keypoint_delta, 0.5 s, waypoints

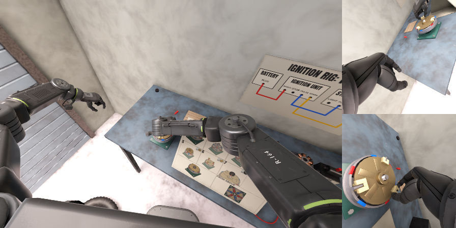R 3 642 404, 33 94 1, 1 -2 100, 8, tips 13 25 104, 13 52 105, 5 38 53, -9 35 47, -19 36 43. L -386 560 480, 1 100 2, -87 2 -50, 16, tips 13 -19 104, 13 -59 106, 5 -36 62, -8 -34 56, -18 -33 50. Base. Camera 739, 0 78 62, 100 0 0

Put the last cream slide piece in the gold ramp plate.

R501505500499501509499501493t500512496i502489496m500500500r500500500l500500500 L501500500495500498503499502t500500500i500500500m500500500r500500500l500500500 B500500500
